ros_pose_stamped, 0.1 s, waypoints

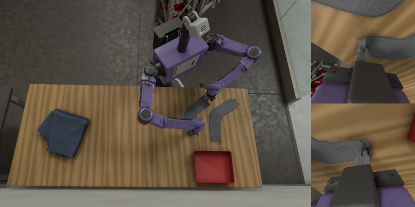R 509 -165 841, 0 0 -100, 86 -51 0, 3. L 368 71 843, 0 0 -100, 7 -100 0, 3. Base. Camera 590 -581 2274, -26 20 -94, 53 85 4
right_pose: {position: {x: 0.5090, y: -0.1652, z: 0.8413}, orientation: {x: -0.870, y: -0.493, z: 0.001, w: 0.002}}
right_gripper: {position: 0.0034}
left_pose: {position: {x: 0.3677, y: 0.0708, z: 0.8430}, orientation: {x: -0.999, y: -0.033, z: -0.002, w: 0.002}}
left_gripper: {position: 0.0034}
base: {forward: 0.0000, left: 0.0000, turn_left: 0.000}

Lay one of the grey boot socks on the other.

right_pose: {position: {x: 0.5221, y: -0.1440, z: 0.8813}, orientation: {x: -0.871, y: -0.491, z: 0.000, w: -0.001}}
right_gripper: {position: 0.0000}
left_pose: {position: {x: 0.3834, y: 0.0963, z: 0.8830}, orientation: {x: -1.000, y: -0.028, z: -0.002, w: -0.001}}
left_gripper: {position: 0.0000}
base: {forward: 0.0002, left: 0.0000, turn_left: 0.000}
